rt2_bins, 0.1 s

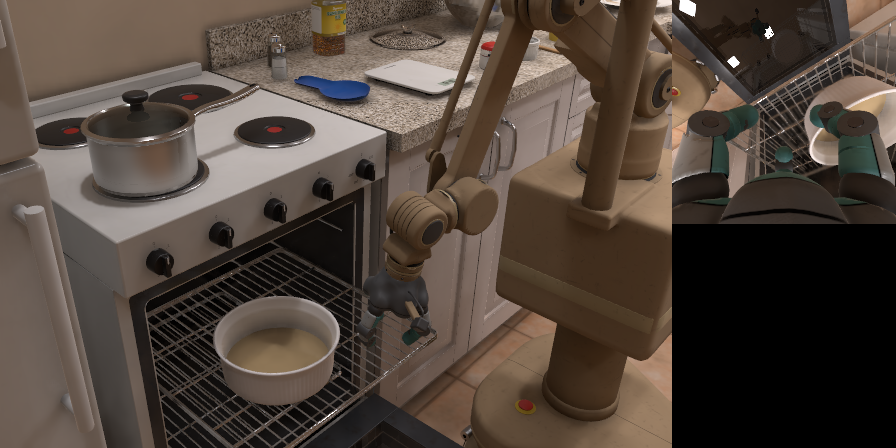R 150 557 691, 16 9 -98, 85 49 18, 61, tips 0 -40 120, 35 20 119, -36 21 120. Camera -439 1291 1414, 61 -63 -49, -72 -69 0

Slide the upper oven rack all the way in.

0 116 126 123 126 134 115 138 128 128 128 128 128 128 128 128 128
